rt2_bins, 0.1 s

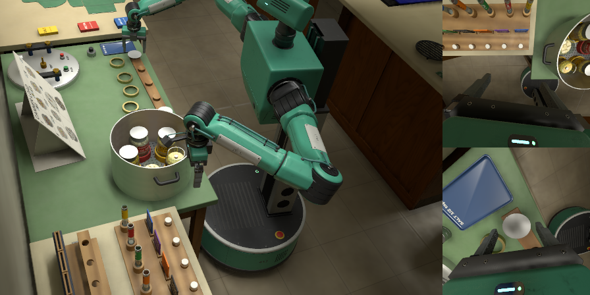R 541 -612 52, 0 0 -100, -99 17 0, 84. L 455 443 345, 0 0 -100, -1 -100 0, 110. Base. Camera 698 1337 1392, -24 -66 -71, -97 22 12

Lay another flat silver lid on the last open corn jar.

0 128 128 125 128 128 128 60 128 128 128 128 128 128 0 128 128 128
